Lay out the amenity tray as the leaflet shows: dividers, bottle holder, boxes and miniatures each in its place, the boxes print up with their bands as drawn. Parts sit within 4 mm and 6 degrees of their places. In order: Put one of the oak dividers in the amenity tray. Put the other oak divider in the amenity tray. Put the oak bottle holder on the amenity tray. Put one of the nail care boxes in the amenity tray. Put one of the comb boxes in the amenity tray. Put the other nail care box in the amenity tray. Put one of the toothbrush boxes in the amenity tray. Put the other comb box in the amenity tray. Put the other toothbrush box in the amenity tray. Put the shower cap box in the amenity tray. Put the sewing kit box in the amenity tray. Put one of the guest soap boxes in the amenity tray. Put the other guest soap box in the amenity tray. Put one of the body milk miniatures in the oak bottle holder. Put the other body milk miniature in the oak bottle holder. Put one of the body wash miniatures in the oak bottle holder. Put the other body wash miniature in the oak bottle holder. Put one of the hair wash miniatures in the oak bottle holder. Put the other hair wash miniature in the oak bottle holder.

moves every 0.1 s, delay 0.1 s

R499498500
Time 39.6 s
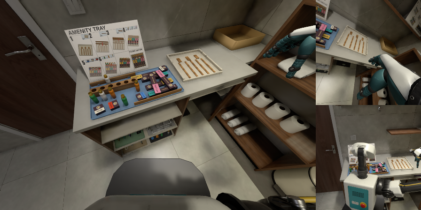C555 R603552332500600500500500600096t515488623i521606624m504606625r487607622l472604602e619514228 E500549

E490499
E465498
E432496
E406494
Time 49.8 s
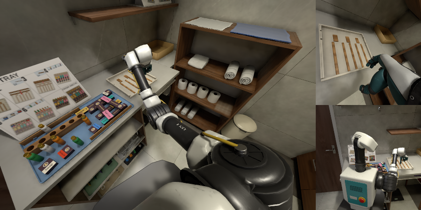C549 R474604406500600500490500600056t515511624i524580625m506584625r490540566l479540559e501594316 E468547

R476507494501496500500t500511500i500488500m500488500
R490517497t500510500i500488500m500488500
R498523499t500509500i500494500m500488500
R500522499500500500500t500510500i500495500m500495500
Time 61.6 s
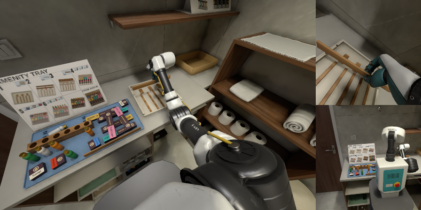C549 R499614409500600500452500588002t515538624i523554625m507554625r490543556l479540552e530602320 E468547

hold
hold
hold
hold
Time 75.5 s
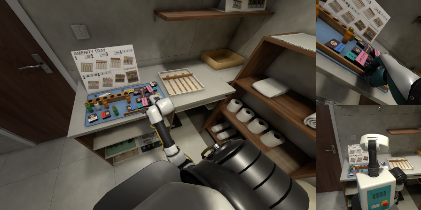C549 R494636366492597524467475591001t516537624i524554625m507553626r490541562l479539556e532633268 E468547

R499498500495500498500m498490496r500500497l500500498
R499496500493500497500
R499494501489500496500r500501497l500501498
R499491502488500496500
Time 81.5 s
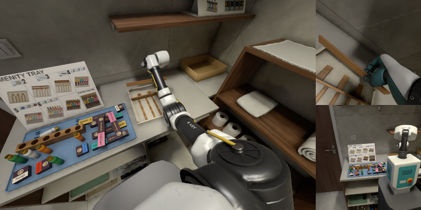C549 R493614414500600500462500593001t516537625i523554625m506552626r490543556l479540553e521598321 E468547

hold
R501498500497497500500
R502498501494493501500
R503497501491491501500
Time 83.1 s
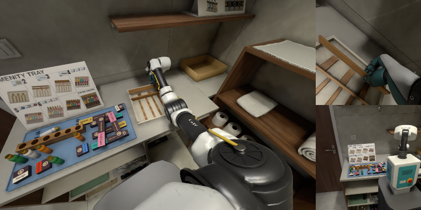C549 R494628414500599487451511586001t516537625i523554625m506552626r490543556l479540553e523595324 E468547

hold
hold
hold
R500497498
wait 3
R500500499500499501500
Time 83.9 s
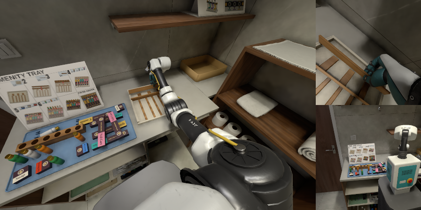C549 R495628414500599487451511586001t516537625i523554625m506552626r490543556l479540553e523595324 E468547

R500503500
R500503500
R499501500
R498499500
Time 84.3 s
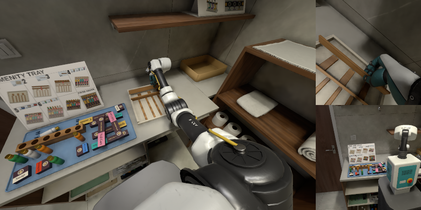C549 R494630415499599487450511586001t516537625i523554625m506552626r490543556l479540553e523594324 E468547

R498499500
R499499499502500501500
R500500498504500501500
R502501497506500502500
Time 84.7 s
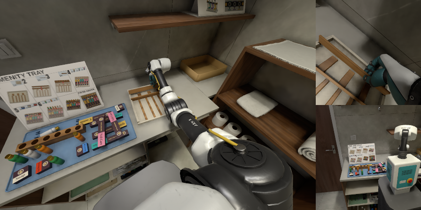C549 R494630415498599489450509586001t516537625i523554625m506552625r490543556l479540553e523596323 E468547

R502501496508500503500
R501501496507500503500
R500500497504500502500
R499498498
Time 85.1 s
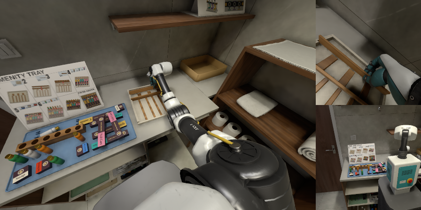C549 R494631415495600498450500586001t516537625i523554625m506552625r490543556l479540553e527601320 E468547

hold
hold
hold
R500501497505500503500
R501504495510500505500
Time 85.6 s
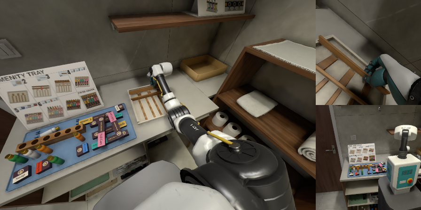C549 R494631415494600500450497586001t516537625i523554625m506552625r490543556l479540553e528603319 E468547

R502505495509500504500
R501503497505500502500
R500501498502500501500
R500500498501500501500
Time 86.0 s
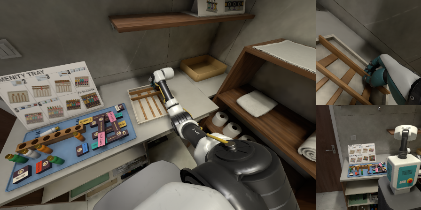C549 R495634414490599508450488586001t516537625i523554625m506552625r490543556l479540553e532608315 E468547

hold
hold
hold
Rt500511496i499495498m500495497l500499501
Rt500504499i500498499m500498499
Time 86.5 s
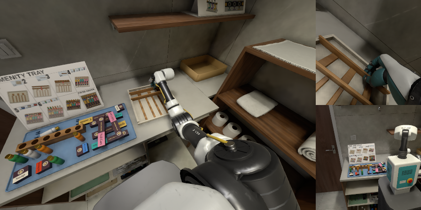C549 R495634414489599509450487586001t516537625i523554625m506552625r490543556l479540553e532608314 E468547

Rt500499500i500501500m500501500l500501500
Rt500497500i500503500m500503500l500501500
Rt500495500i500505500m500505500
Rt499493500i500507500m500511500r500498504l500500502
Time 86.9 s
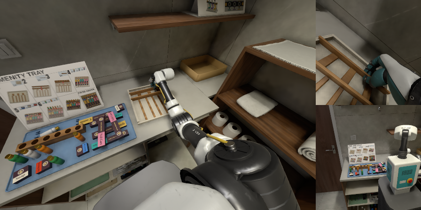C549 R495634414489599509450487586006t516534625i523557625m506554626r490543556l478540553e532608315 E468547

Rt499497500i500505500m500508500r500499503
Rr500498507l501498503
R500497498r500500504l501498503
R500488498t500501500r500499503l501499503
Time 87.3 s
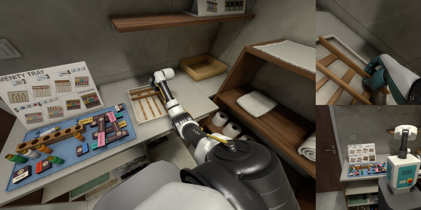C549 R495634414489599509450487586017t515530625i523562625m507563625r490541561l478539556e532608315 E468547

R500478499r500500502
R499473499501500500500r500500502l501500502
R499476498r500500502
R499484499r500500502l500500501
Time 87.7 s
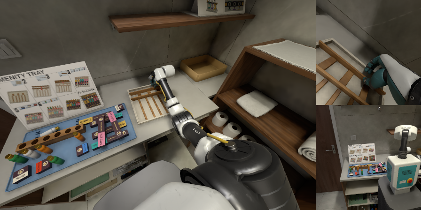C549 R495627414489599509450487586017t515531625i523562625m507563625r490541564l479539559e532607316 E468547

R500493499
Rr500499501
hold
hold
Rt500499500i501502501m500499499
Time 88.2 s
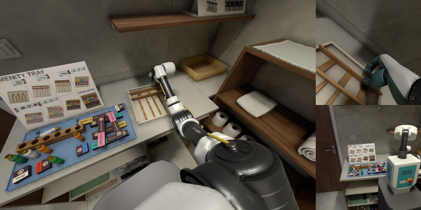C549 R495624414489599509450487586017t515531625i523562625m507563625r490540566l478539559e532606317 E468547

Rt500490502i500513503m499492494
Rt500475502i498528502m499482476
Rt500464499i495535499m499483461
Rt500467497i495530496m501489462
Rt500479496i494517496m501498474
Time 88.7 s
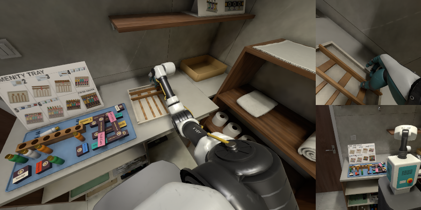C549 R495624414489599509450487586051t515503626i521594627m506544593r490540566l478539559e532606317 E468547

hold
Rt500497499i497502499m500501494
hold
R500491498t500516501i499489501
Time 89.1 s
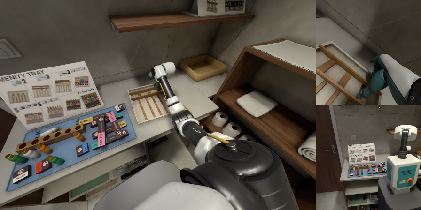C549 R495624414489599509450487586071t515488623i516606624m506543575r490540566l478539559e532606317 E468547

R501480498
R507472497500498499500t500514501i500486501
R517473495499496498500t500512500i500487500
R532480491497493497500t500513500i500487500
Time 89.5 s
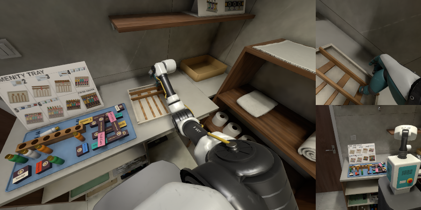C549 R497617413490599509448487585048t515504624i515592625m506544574r490540566l478539559e535604319 E468547

R547490487496490495500t500513500i500488500
R555496485496489494500t500511500i500488500
R555498485496489494500t500509500i500488500
R545497488497490496500t500505500i500493500
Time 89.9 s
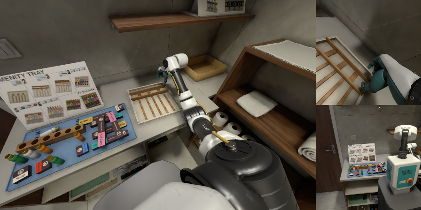C549 R515614409496600503437495578026t515519625i515576625m506544574r490540566l478539559e554600319 E468547

R531497491497493497500t500503499i500495499
R517498494498496498500t500502500i500497500
Rt500503499i500496499
Rt501508499i501492499m500500498r500501498l501501498
